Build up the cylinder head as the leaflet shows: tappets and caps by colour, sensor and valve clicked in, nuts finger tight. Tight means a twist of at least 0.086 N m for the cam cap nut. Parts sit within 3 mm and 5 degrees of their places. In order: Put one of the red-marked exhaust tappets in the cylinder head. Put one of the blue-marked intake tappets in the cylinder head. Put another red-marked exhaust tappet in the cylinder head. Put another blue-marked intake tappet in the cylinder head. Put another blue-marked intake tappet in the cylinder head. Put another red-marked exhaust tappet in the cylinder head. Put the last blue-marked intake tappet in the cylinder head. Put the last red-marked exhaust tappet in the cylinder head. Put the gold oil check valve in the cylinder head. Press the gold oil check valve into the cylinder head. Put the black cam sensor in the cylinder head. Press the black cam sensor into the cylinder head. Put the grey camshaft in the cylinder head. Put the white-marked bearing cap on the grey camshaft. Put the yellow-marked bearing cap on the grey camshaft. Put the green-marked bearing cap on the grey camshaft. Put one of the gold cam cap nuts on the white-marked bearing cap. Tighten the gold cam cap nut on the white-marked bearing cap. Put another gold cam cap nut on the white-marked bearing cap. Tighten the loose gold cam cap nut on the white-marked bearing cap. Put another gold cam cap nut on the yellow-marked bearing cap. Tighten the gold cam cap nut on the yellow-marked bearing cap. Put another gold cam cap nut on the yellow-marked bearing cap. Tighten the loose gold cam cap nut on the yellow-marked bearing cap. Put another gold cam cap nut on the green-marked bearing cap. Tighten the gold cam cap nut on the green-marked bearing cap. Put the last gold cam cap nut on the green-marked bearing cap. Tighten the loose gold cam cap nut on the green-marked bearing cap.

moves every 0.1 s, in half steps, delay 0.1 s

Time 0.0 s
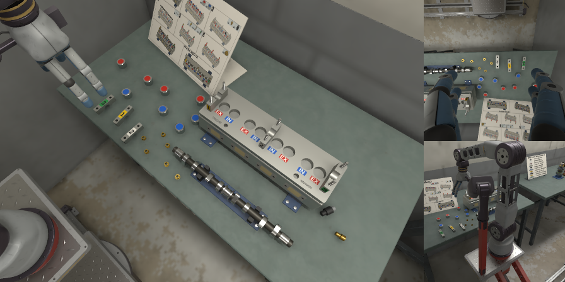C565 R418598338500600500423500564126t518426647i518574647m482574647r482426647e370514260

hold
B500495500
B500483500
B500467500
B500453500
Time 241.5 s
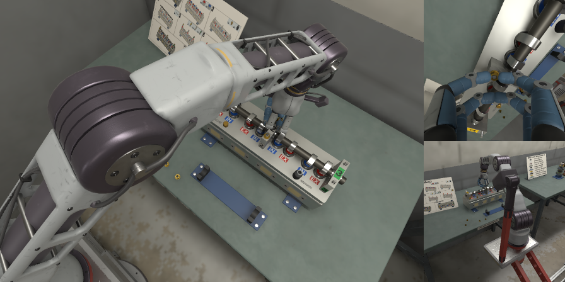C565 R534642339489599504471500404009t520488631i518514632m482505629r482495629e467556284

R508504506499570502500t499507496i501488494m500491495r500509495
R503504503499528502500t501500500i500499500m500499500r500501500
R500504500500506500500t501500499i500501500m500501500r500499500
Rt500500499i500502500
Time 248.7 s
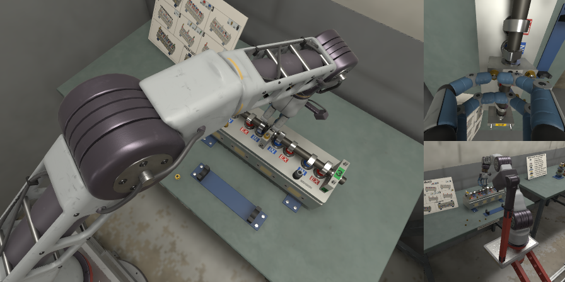C565 R535642341485598513434500425007t519489631i518512631m482505629r482495629e469558283

Rt500499500i500500501m500499500r500501500
Ri500501500m500501500r500499500
Rt500499500i500502500
Rt500499500m500500499r500500499
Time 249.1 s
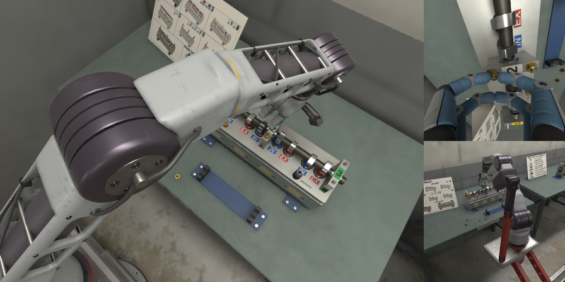C565 R536642341488598515423500436009t519487631i518513631m482507630r482493630e468556282

Rt500496500i500504500m500503499r500497499
Rt500491501i500508500m500510500r500490500
Rt500491500i500507500m500511501r500489501
Rt500497499i500503499m500509501
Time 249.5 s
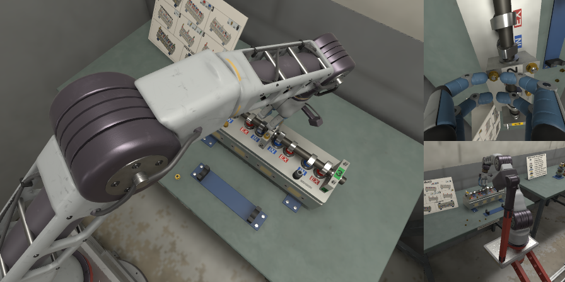C565 R536642341488598515423500436022t519480631i518518631m482512629r482487629e468556282

Rt500501500
Rt500503500i500499500r500498501
hold
hold
R495498493500452500500
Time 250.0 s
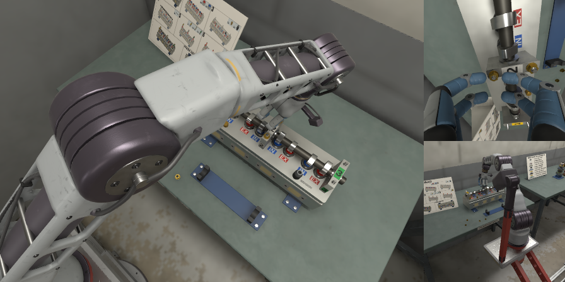C565 R536642341488598515423500436023t519481631i518520631m482519630r482481631e468556282

R492494488500404500500
R492496485500382500500
R494494485500380500500
R499494483500380500500
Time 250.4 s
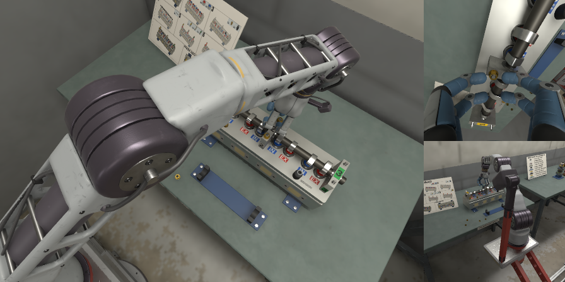C565 R534641338481598504479500402022t519481631i518519631m482519630r482481631e470559284

R504496483500380500500
R507496482500380500500
R509500486499380502500
R512500489498380499500
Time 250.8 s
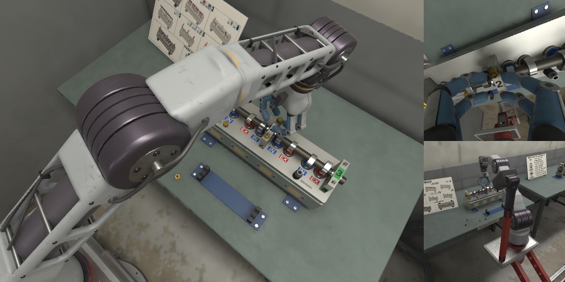C565 R535640334484598489561500421022t519481631i518519631m482519630r482481631e470562287

R515502492498382499500
R516498493500382500500
R517500499500380500500
R517498501500380500500
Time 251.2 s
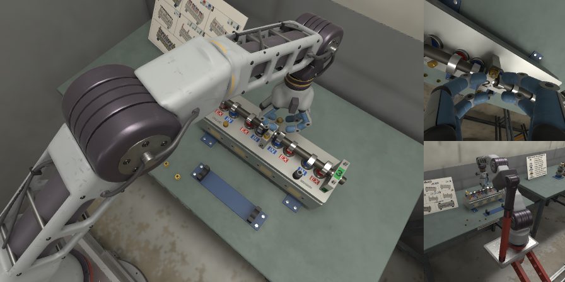C565 R539641332499598481600500496022t519481631i518519631m482519630r482481631e467560288

R516500506498380499500
R515500510498380499500
R513498513500380500500
R510500513500384500500
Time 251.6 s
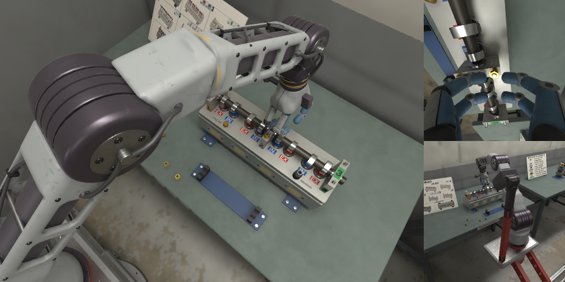C565 R543641334515598486567500574022t519481631i518519631m482519630r482481631e463554287

R507500514500386500500
R503502515500388500500
R500504516500390500500t500501500i500499500r500501500
R494504516500390500500t500504500i500496500m500496500r500504500
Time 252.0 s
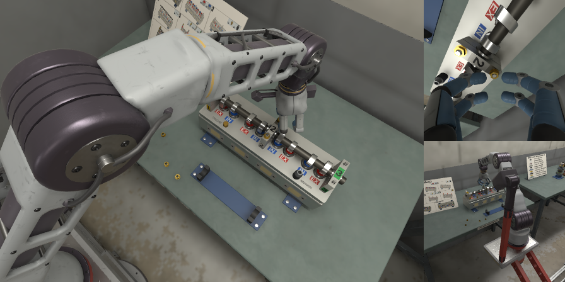C565 R544641338520598501491500600022t519481631i518519631m482519630r482481631e461550283

R493504515500390500500t500505500i500495500m500495500r500505500
R491506514500392500500i500495500r500505500
R489506509500392500500t500503500i500495500m500495500r500505500
R489506509500408500500t500503500i500495500m500495500r500505500
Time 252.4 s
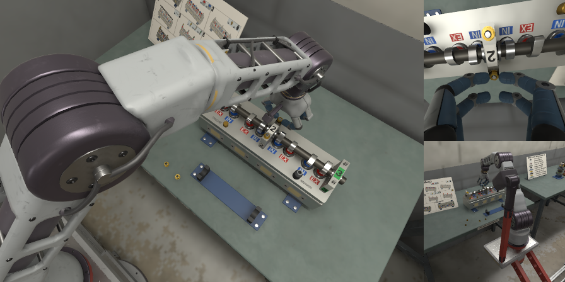C565 R542642341513598515423501563012t519486631i518514631m482514630r482486631e462549281

R493502505502448501500t500498500i500495500m500495500r500505500
R499502502502482501500i500500499m500495500r500505500
Ri500500499m500495500r500505499
Rm500495500r500505500
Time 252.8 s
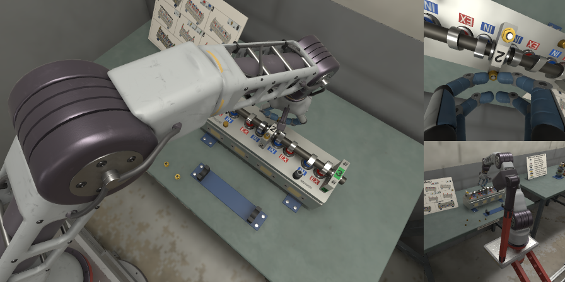C565 R541642342506598519406500534012t519484631i518513631m482509630r482492631e463550280

Rt500505498i500494497m500496497r500505497
R503500497500516500500
R508500494498558499500t500505499i500493498m500496497r500505497
R512500492498592499500
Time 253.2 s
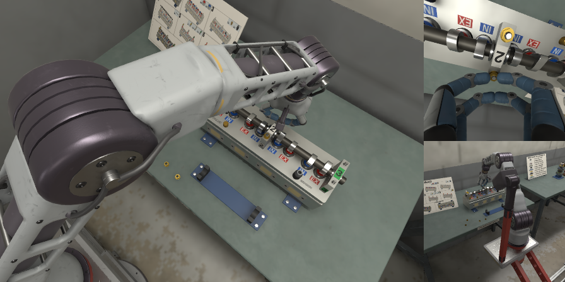C565 R541642342508598518410500543009t519487630i518512630m482507630r482494630e463550280

R512500489500606500500t500503499i500492497m500495498r500505497
R509502486500608500500t499504498i500491496m500493497r500506497
R506502484500610500500i500490495m500493496r500507496
R503502484500610500500t500505497i500489494m500492495r500508495
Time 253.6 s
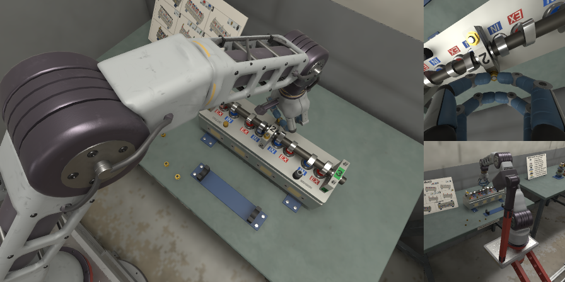C565 R544642339518598506465500594008t518488630i518512631m482506630r482495630e461549282

R501502483500610500500i500488494
R497502482500612500500t500506497i500487493m500491495r500509494
R493502484500616500500m500490494r500510494
R489502485500618500500t500507497i500486492m500489494r500511494
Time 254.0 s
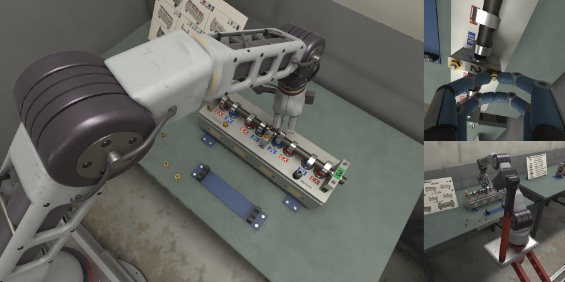C565 R544642335517598491544500590007t518488630i518512631m482506630r482495630e462552285

R487502487500620500500t500507496i500485491m500488493r500512493
R485502490500620500500
R484502494500620500500t500508495i500483490m500487491r500513491
R481502497500620500500
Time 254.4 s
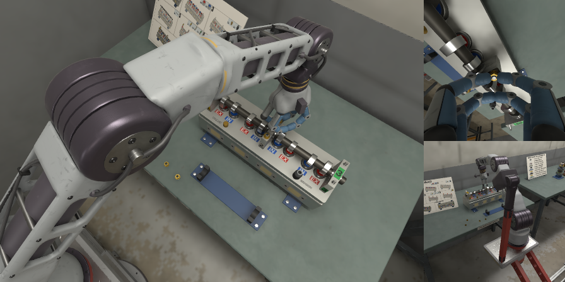C565 R540642332505598481597500524007t518488630i518512631m482506630r482495630e465557288

R483502501500620500500t500509495i500482489m500485490r500515490
R483502504499620502500i500481488
R485502508502620501500t500510494i500481487m500484489r500516489
R487502513502620501500
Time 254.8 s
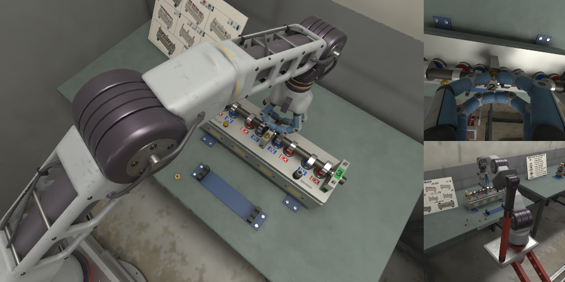C565 R536642333489598484581500441007t518488630i518511631m482506630r482495630e469562289

R490502515502620501500t500511493i499480486m500483488r500517488
R493502518500620500500t500512493i499479485m500482487r500518487
R496502517500620500500
R501502517502620501500t500513492i499478484m500481487r500518486
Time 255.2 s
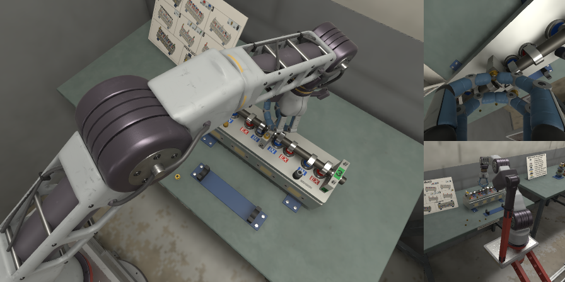C565 R534642337481598498507500400007t518488630i518511631m482506629r482495630e471562286

R504502517502620501500i499477483m500481486r500519485
R508502515502620501500i499477484r500519486
R508502512502590501500t500507496i500488493m500490494r500510494
R503502505500542500500t501500500i500499500m500499500r500501500
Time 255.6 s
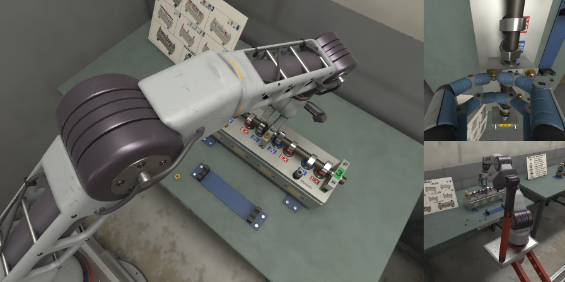C565 R536642341486598514430500429007t518488630i518511631m482505629r482495630e469557282

R500502503500510500500t500499500i500501500m500501500r500499500
Rt500499500
Rt500499500i500501500m500500499r500500499
Rt500498500i500502500m500501499r500499499
Rt500494500i500506500m500505500r500495500
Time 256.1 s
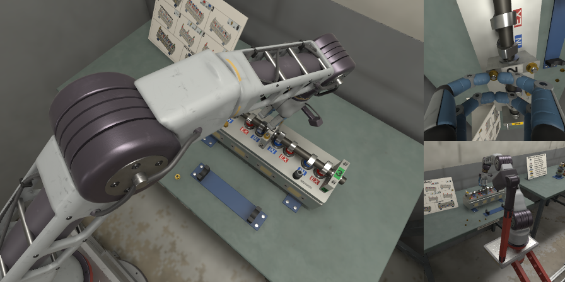C565 R536642341487598515423500436011t518486630i518513631m482508630r482493630e468556282

Rt500491500i500510499m500511500r500488500
Rt500495500i500506500m500510501
Rt500499500i500502500m500507501
Rt500502500
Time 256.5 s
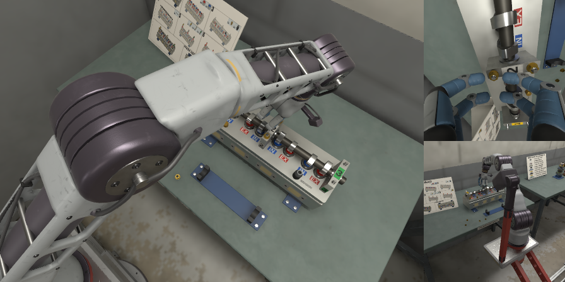C565 R536643341487598515423500436026t518478630i518521631m482517630r482483630e468556282

Ri500499500
Rm500501500
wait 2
R495498493500452500500
R492496488500404500500
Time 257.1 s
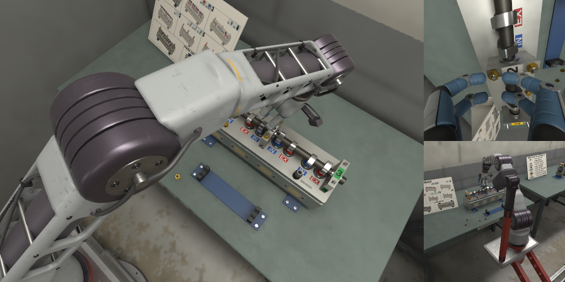C565 R536642341487598515425500433023t518480630i518520631m482519630r482481630e468556282

R493496484500382500500
R496494483500380500500
R499494483500380500500
R501496483498380499500
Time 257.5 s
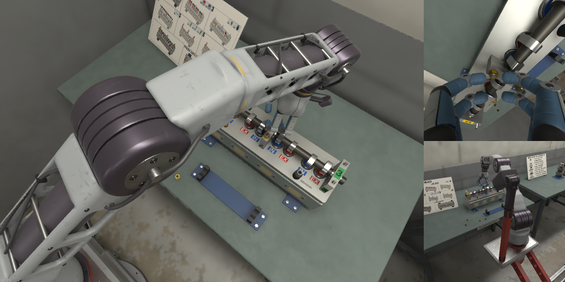C565 R534641337480598500501500400023t518480630i518520631m482519630r482481630e471561285

R507496482498380499500
R510500485500378500500
R513500487500378500500
R515500492500380500500
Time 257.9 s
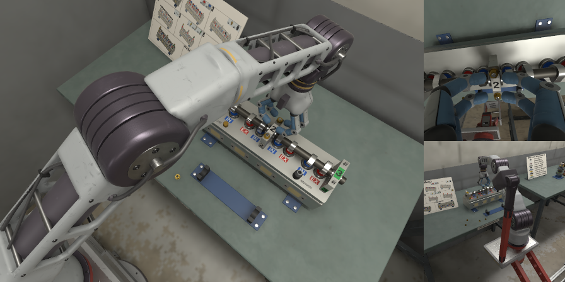C565 R536641333487598485578500437023t518480630i518520631m482519630r482481630e470562288

R517500496498380499500
R517500499498380499500
R516498503500380500500
R517502504500380500500
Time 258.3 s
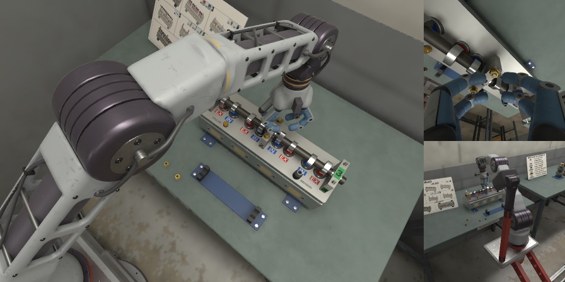C565 R540641332504598481598500519023t518480630i518520631m482519630r482481630e466558288

R516498508500380500500
R513498513498380499500
R508500515498382499500
R506500515500384500500
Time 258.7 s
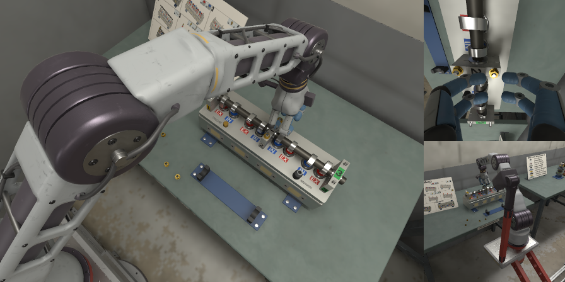C565 R543641335517598490548500588023t518480630i518520631m482519630r482481630e462553286

R503502515500388500500
R500504516500390500500t500501500i500499500m500499500
R496504517500392500500t500504500i500496500m500496500r500504500
R493506515500392500500t500505500i500495500m500495500
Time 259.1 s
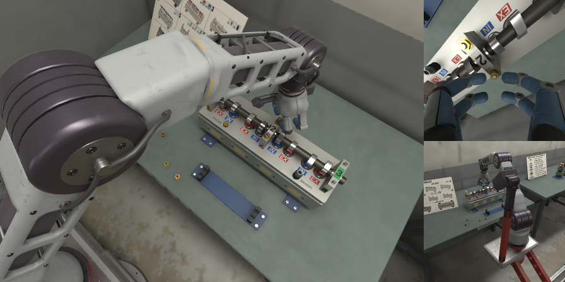C565 R544641339519598506469501595022t518481630i518519631m482519630r482481630e461549283

R490504512500394500500i500495500m500495500r500504500
R489504509500392500500t500503500i500495500m500495500r500504500
R488506508500404500500t500503500i500495500m500495500r500504500
R493504505502444501500t500503500i500495500m500495500r500504500
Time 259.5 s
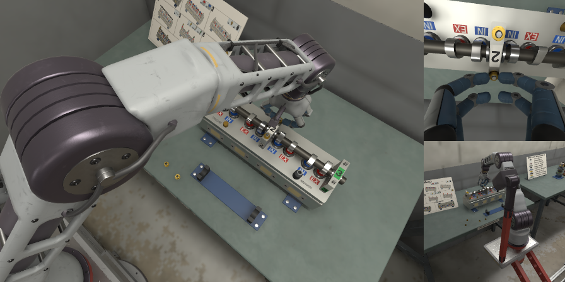C565 R541642342510598517411501546011t518486630i518513631m482513631r482486630e462549281

R499500502502480501500t500498500i500501500m500495500r500504500
Ri500501500m500495500r500504501
Rm500495500r500504501
Rr500505500
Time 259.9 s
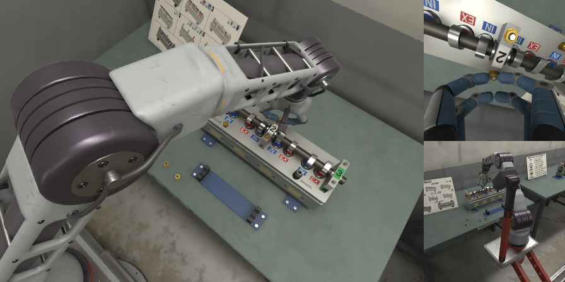C565 R541643342506598519405500531012t518485630i518513631m482507631r482491631e464550280

R501500498500514500500t500503499i500497498m500498498r500502498
R507500495500554500500t500512494i500483490m500485489r500515489
R512500492500590500500t500520487i500472479m500475477r500525478
R512500489500604500500t500522484i500467472m500471472r500529473
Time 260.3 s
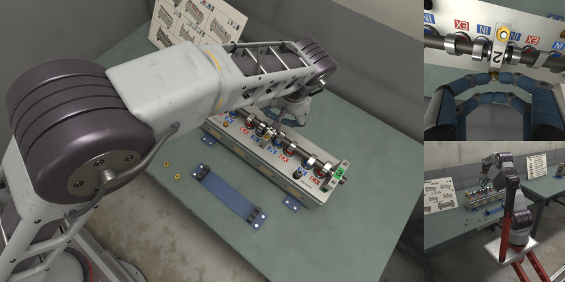C565 R542643341511598517416500554008t518488629i518512630m482505629r482494629e463549280

R510500488500606500500i500469473m500472473
R506502487500606500500t500522484i500467472m500470473r500530474
R504502485500608500500
R501502483500610500500
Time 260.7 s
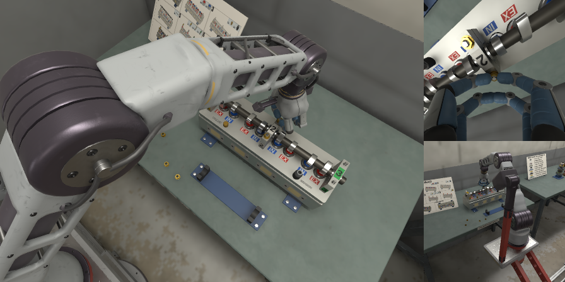C565 R544642338519598505477500597007t518489630i518512630m482504629r482494629e461549282

R499502483500614500500
R496502483500616500500
R492502485500618500500
R489502485499620502500
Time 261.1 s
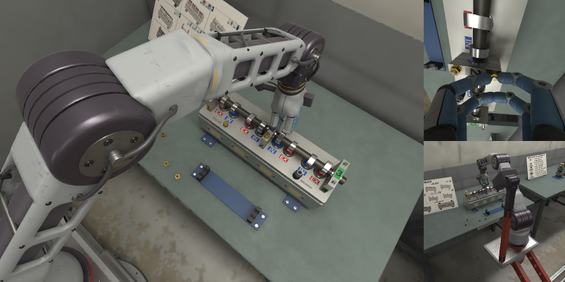C565 R543642334516598489557500582007t517489630i518512631m482504629r482494630e462552286

R486502488499622502500
R485502493500622500500
R483502496500620500500
R483502499500620500500
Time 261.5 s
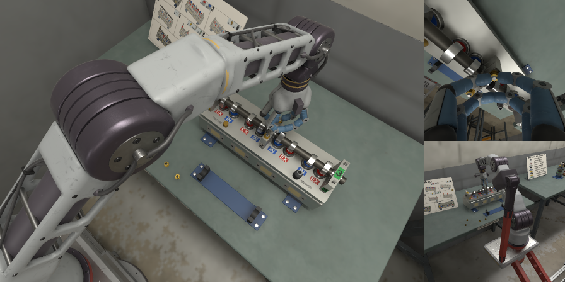C565 R540642333502598481600500509007t517489630i518512631m482504629r482494630e466558288

R483504501500620500500
R485504506502622501500
R487502510500622503500
R490502512500622503500
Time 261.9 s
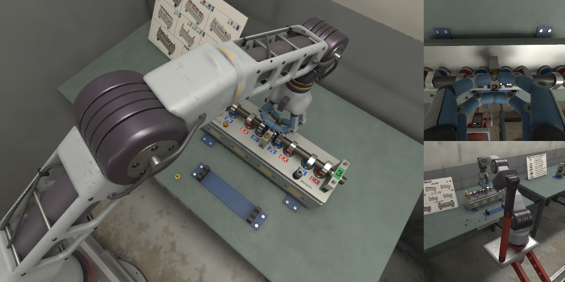C565 R536642334487598487570500429007t517489631i518512631m482504629r482494630e469562288

R491502514502620501500
R496504515502620501500
R499504517502622501500
R503504515502622501500
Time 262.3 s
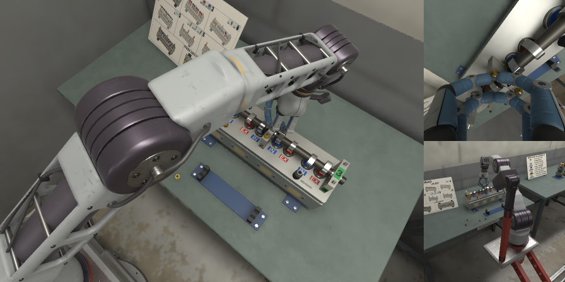C565 R535642338481598502491500400007t517489631i518512631m482504629r482494630e471561285

R506502515502622501500
R507502511500600503500t501513491i499479486m500481486r500519486
R503502505502554501500t500501499i500497499m500497499r500503499
R500504503t500499500i500501500m500499500r500501500
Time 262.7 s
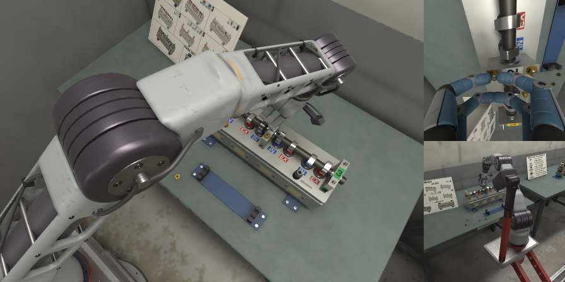C565 R536642341487598515425500434007t518489631i518512631m482504630r482494630e469556282

Rm500501500r500500499
Rt500499500i500501500r500500499
Rt500499500i500501500m500500499r500500499
Rt500495500i500505500m500503499r500497499
Rt500491500i500509500m500511500r500490500
